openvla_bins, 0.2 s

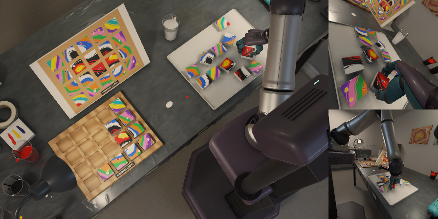R 364 -251 1593, 0 34 94, -97 -24 9, 45, tips 15 16 124, 24 77 125, 6 77 125, -10 40 63, -21 39 56. Base. Camera 1448, 0 -34 -94

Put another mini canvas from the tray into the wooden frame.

123 126 111 128 130 133 82 128 128 128 128 128 128 128 128 128 128 128 128 128 127 127 128 128 128
